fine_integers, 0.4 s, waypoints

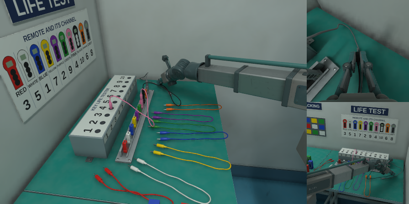R 607 708 38, 62 51 -60, 64 -77 0, 11. Base. Camera -385 571 538, 83 15 -53, 16 -99 -4
60723,70823,3801,-24157,-8680,-12119,1060,0,0,0

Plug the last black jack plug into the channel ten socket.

60398,73010,13636,-27956,-8608,-6699,0,-19,-1,1
